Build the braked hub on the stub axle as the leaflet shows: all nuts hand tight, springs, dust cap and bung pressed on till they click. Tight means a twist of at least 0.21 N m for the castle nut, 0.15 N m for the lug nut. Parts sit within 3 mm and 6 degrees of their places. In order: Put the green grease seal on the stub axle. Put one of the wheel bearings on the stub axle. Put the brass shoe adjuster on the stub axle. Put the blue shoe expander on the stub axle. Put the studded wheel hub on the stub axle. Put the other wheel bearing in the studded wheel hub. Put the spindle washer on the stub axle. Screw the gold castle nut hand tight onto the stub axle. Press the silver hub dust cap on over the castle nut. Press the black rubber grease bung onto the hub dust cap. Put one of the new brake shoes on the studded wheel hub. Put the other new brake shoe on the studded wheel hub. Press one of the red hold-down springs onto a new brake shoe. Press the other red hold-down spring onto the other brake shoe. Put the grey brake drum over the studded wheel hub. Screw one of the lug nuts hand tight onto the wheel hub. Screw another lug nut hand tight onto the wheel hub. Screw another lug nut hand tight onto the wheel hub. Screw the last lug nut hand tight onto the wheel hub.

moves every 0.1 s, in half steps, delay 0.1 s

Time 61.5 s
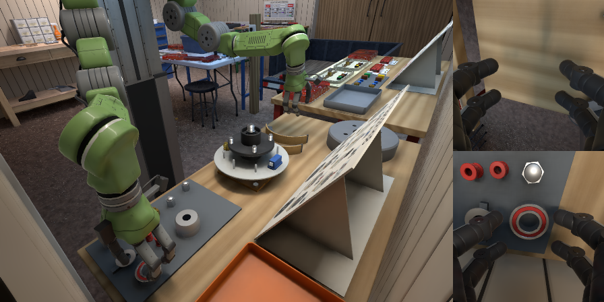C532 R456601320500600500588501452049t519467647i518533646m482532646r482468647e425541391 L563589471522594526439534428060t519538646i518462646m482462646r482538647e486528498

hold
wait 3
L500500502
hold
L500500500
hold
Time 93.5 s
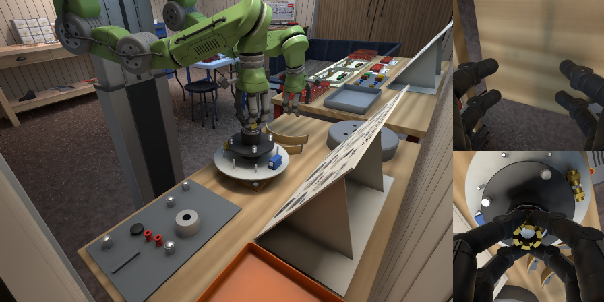C532 R513572404500600500460500592002t519491646i518509647m482506645r482493646e440528424 L564590471522594526439534428060t519538646i518462646m482462646r482538647e486529498

R498500500500586500500t498512494i502480489m502485492r502516491
R498500500500586500500i502480489m502485492r502516491
R498500500500586500500i502480490m502485493r502516492
R498500500500586500500i502480490m502485492r502516492
R498500500500566500500i502480489m502486492r502516492
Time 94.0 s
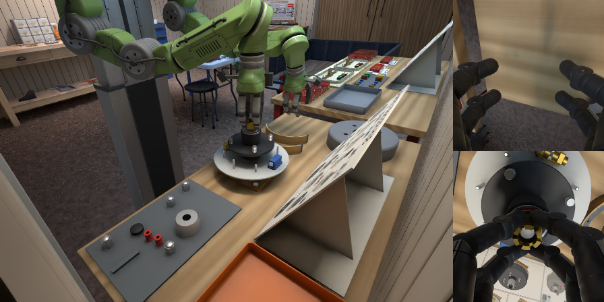C532 R513572404500600500534500594002t519491646i518509646m482506645r482493646e441531424 L564590471522594526439534428060t519538646i518462646m482462646r482538647e486529498

R498500502500534498500i502480489m502486492r502516492
Ri502480490m502486493r502516493
Ri502480490m502486493r502516492
Ri502480490m502486493r502516492
R496502502t499506498i501489496m501493497r501508497
R496506502t499500500i500499500m500499500r500501500
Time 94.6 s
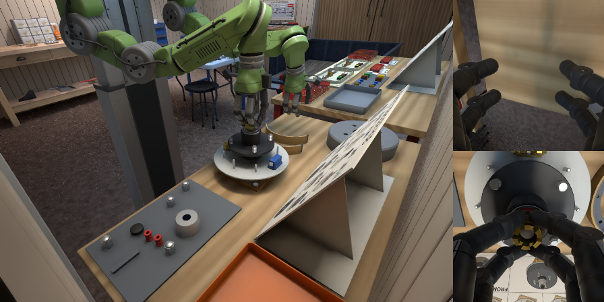C532 R513573404501600500561500579002t519491646i518509646m482506645r482493646e442533423 L564590471522594526439534428060t519538646i518462646m482462646r482538647e486529498

R494508501t500499500i500501500m500501500r500499500
Rt500498500i500502500m500502500r500498500
R493508511t500498500i500502500m500502500r500498500
R491506529t500497500i500502500m500502500r500498500
R479504546t499491500i500510499m500511500r500490499
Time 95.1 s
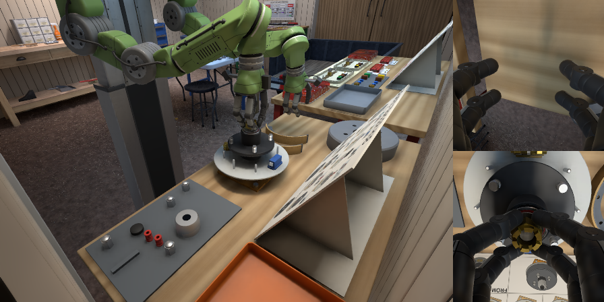C532 R513573404501600499561500580008t519488646i518511647m482509646r482489647e441534424 L564590471522594526439534428060t519538646i518462646m482462646r482538647e486529498

R460504558t499484500i500514500m500519500r500486499
R443504544504500502500t499488500i500512500m500518500r500493497
R444498498t500495500m500509500
R478498456m500502501r500502499
R531502435m500498501r500503501e537474474 Le504502496
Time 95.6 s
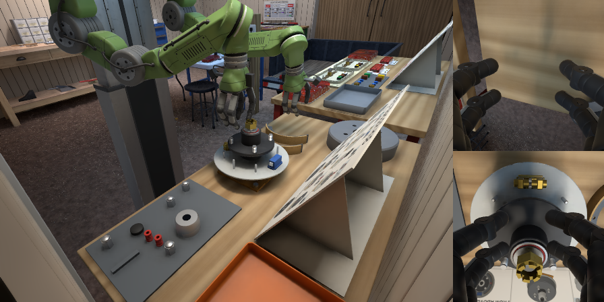C532 R504573411501600500561500579036t518473646i518525647m482528646r482470646e432536427 L563590472522594526439534428060t519538646i518462646m482462646r482538647e485529498

R569504431r500504501
R582498428
R571500459m500492498
R558498504m500498499
R519496548i500495499
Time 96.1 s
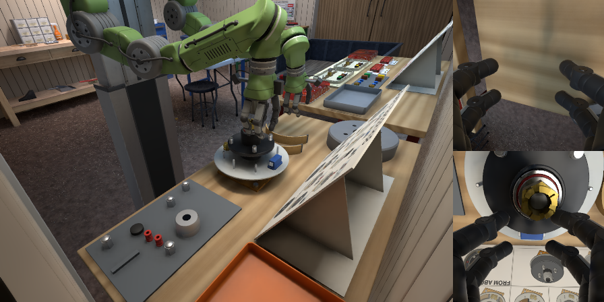C532 R520574396499600501561500580038t519474646i518528647m482525646r482474647e447529419 L564590471522594526439534428060t519538646i518462646m482462646r482538647e486529498

R467496565i500498500
R427498567
R414500574t501507499
R425498545t500507499
R438500498t500502500r500508498
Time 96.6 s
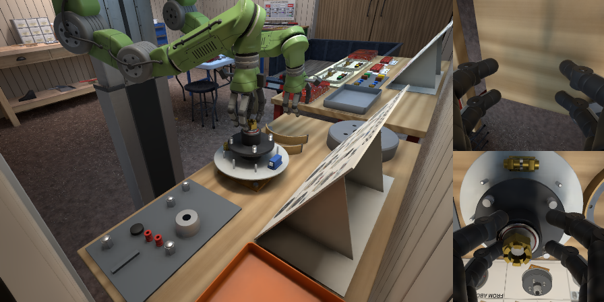C532 R508574411501600500561499580036t519474646i518525647m482526646r482467648e438533426 L563590471522594526439534428060t519538646i518462646m482462646r482538647e486529498

R476500455r500505499
R528502439r500501500
R567502435
R580498430i500501500
R571498457m500492499
